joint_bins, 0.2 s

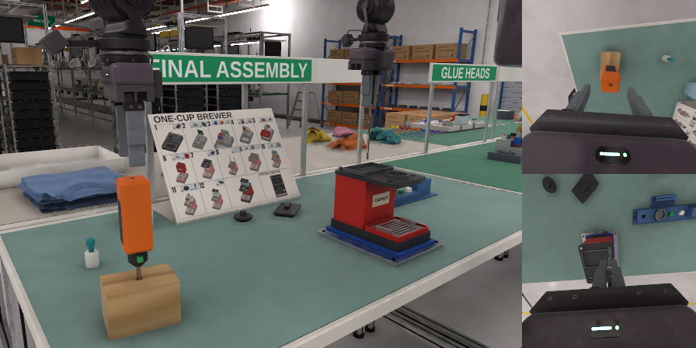R joints 116 31 -115 116 -71 15 7, 417 -107 311, 0 0 -100, -26 -97 0, 8. L joints 106 63 -120 70 -78 12 -19, 505 501 264, 0 0 -100, 90 -43 0, 68. Torso joints 889. Base. Camera 4 858 374, 59 -77 -23, -79 -61 1

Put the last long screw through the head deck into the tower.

124 129 126 130 131 121 128 0 128 128 128 129 128 128 129 158 128 128 128 128
